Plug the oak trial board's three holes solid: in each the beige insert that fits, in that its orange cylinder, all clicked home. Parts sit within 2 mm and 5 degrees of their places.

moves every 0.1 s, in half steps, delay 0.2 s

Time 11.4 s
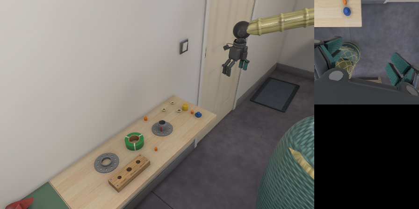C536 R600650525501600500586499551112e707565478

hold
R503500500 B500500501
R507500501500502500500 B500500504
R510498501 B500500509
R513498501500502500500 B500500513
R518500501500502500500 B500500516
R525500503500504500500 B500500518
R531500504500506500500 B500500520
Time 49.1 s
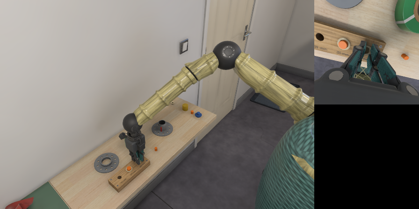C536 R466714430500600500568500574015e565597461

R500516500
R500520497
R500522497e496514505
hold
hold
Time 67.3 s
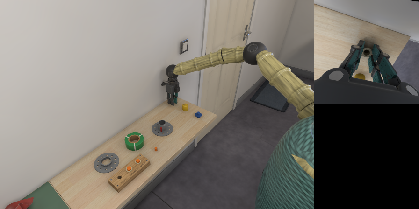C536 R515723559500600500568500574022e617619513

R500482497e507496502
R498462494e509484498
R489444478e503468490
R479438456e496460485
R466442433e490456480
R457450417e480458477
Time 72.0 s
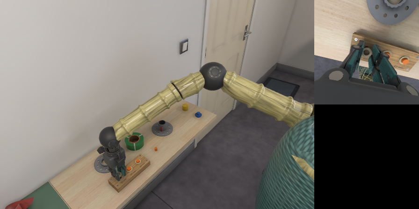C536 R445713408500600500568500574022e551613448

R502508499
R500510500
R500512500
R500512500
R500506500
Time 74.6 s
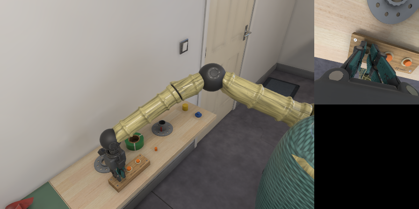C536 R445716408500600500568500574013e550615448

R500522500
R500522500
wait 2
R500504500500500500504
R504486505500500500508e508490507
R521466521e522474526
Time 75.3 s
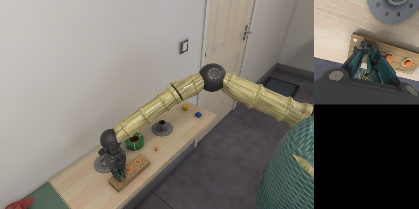C536 R445716407500600500568500574013e550615448

R543452543500500500503e541456544
R560458565e556450560
R570474575499500498504e562458568
R573484580e566464570
R576492580499500498504e568470569
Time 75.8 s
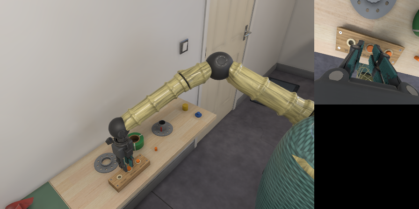C536 R455708418499600500568500574027e558606457

R576496580e568474566
R573502580e567480562
R572508578e565488559
R568514574e563492553
R557518562e550496543
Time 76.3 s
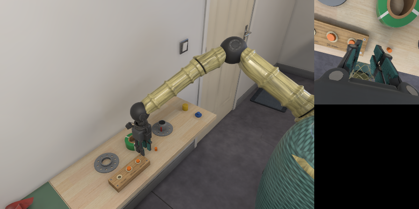C536 R475707441500600500568501574033e576598476

R546522548e537502532
R527524529e520506520
R514522515e506510511
R506512505
R503504500
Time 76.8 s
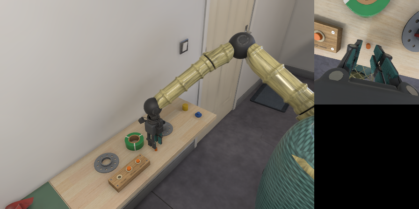C536 R487712454500600499568501574033e588598487

R500500500
hold
R500502500
R500514500
R500526500500500500491
R498530501
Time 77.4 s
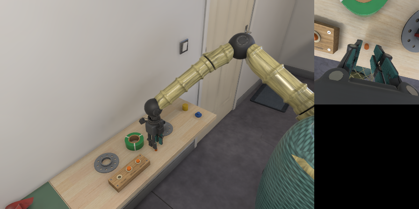C536 R488714455500600500568500574033e589599488

R497528500
R499520498
R502514499e497510502
Re500506503
hold
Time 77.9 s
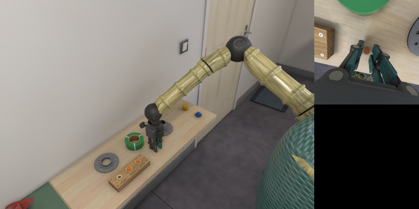C536 R487721455500600500568500574024e586602487

R500498500501500502476
R500500500
hold
hold
hold
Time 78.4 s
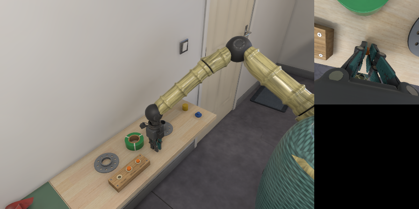C536 R488721455500600500568500574010e586602488

hold
R499482498
R494462495
R480446480e496484488
R462444463
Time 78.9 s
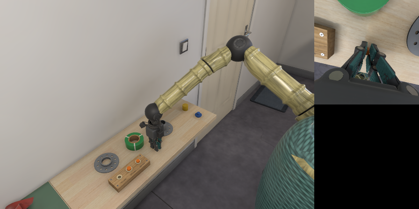C536 R487719455499600500568500574009e586601487

R440450448
R426460436e443502448
R421472429e435512444
R420482428500500500500e432518441
R420490428e432522436
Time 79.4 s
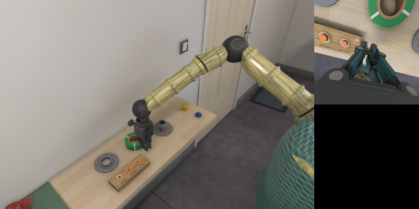C536 R473706442500600500568500574009e579598479

R419496426e433530435
R420500428e436532433
R425506434e439536433
R436512443e449538443
R451516455
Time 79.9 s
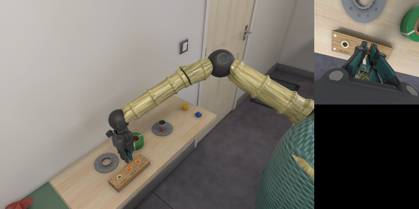C536 R450704420501600500568499574009e557607457

R467516470
R482516483
R494510495
hold
R500500500
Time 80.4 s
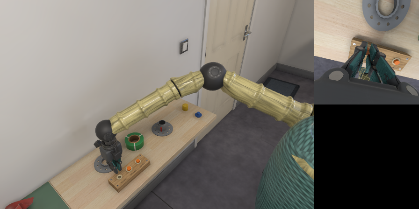C536 R442708412500600500568500574009e550614448

hold
hold
hold
R507502492
R514506485
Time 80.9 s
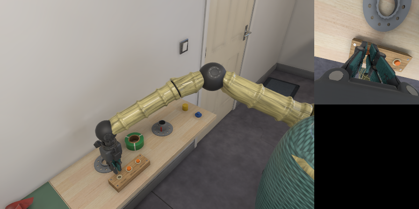C536 R441708412500600500568500574009e550614448

R517510480
R515510481
R510510487
R505512494
R503510498e498508504
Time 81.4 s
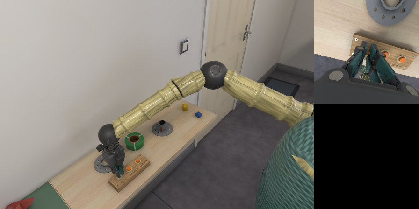C536 R445710408500600500568500574009e551612448

R502508499e499510506
R500508500
R500510500
R500512500
R500514500
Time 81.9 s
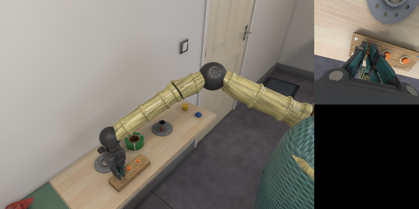C536 R445713407500600500568500574009e551613449

hold
hold
hold
R500506500
R500514500
R500520500
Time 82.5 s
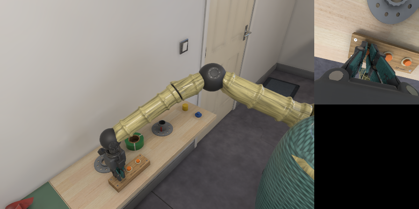C536 R445715407500600500568500574009e550614448

R500524500
R500524500
hold
hold
R500510500
R500498500
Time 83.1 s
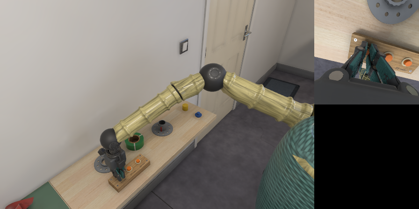C536 R445716407500600500568500574009e550615448

R500494500
hold
hold
R501496502500500500513
R501498502
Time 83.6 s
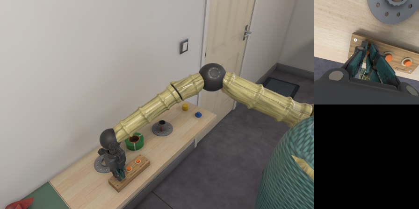C536 R445716407500600500568500574009e550614448

hold
R500502500
Re500504503
hold
hold
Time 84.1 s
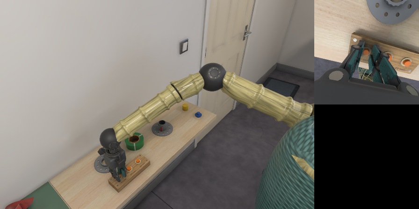C536 R445716408500600500568500574022e550614448

R502500499
hold
hold
R500486500
R500470500500500500519
R500452497e510476500
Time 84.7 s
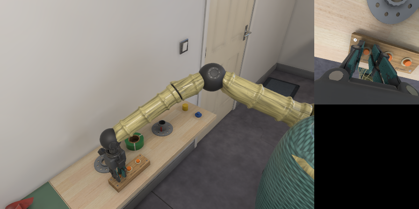C536 R445715408500600500568500574022e550614449

R504440495500500500538e513470500
R507432490e514464499
R509430483500500500510e515462496
R511442479e512466493
R513454478e511472494
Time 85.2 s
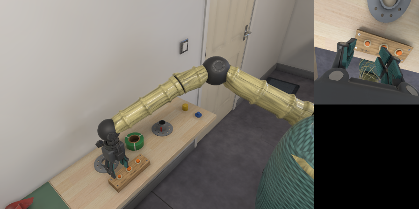C536 R447698405500600500568500574070e554605448

R509470483
R506482485
R504492492
hold
R500500500
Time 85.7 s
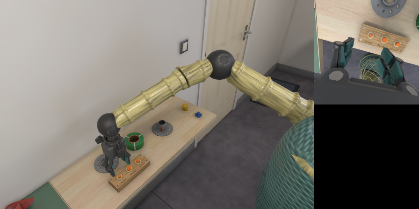C536 R449691401500600500568500574070e556600447

hold
hold
hold
hold
hold
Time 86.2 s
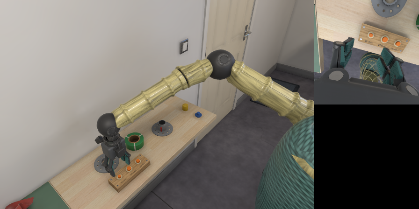C536 R449691401500600500568500574070e556600447

hold
hold
hold
hold
hold
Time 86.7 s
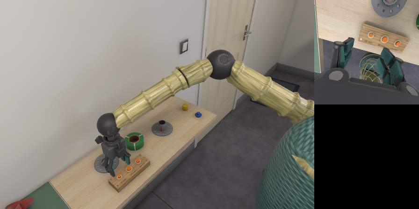C536 R449691401500600500568500574070e556600447

done
